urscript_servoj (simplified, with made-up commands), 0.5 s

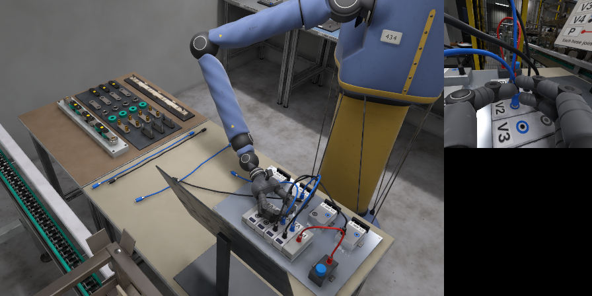R joints 33 69 -85 108 28 11 144, 692 -281 95, 72 68 -15, 69 -72 4, 0, tips 0 -14 159, 15 5 161, -15 12 161. Torso joints 871. Base. Camera 1529 -247 1087, -73 -23 -65, -31 95 2
servoj([0.5815, 1.1986, -1.4904, 1.8789, 0.4839, 0.1880, 2.5083])
rq_move(255)
set_thumb([0.000, -0.014, 0.159])
set_index([0.015, 0.005, 0.161])
set_middle([-0.015, 0.012, 0.161])
set_torso([0.871])
set_base([0.000, 0.000, 0.0000])

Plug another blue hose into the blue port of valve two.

servoj([0.5644, 1.1820, -1.4911, 1.8431, 0.4930, 0.2082, 2.5091])
set_thumb([0.000, -0.001, 0.151])
set_index([0.015, -0.007, 0.154])
set_middle([-0.015, 0.001, 0.155])
set_torso([0.870])
set_base([0.000, 0.000, -0.0001])
